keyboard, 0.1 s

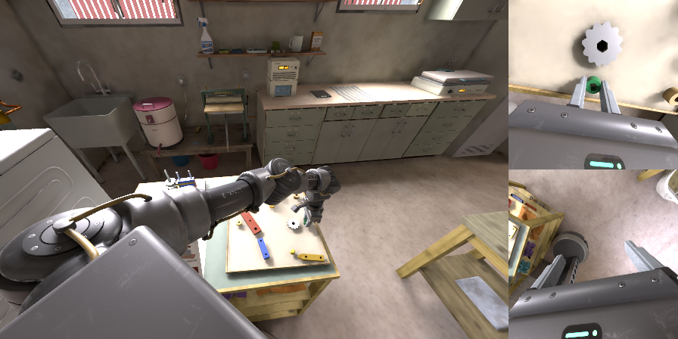R 612 342 -26, 0 100 0, 82 0 -57, 110. L 243 718 449, 0 100 0, -7 0 100, 25. Base. Head 35 41. Camera 1544, 0 66 75, 100 0 0

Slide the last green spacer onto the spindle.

L> a11 r9 w3 x25
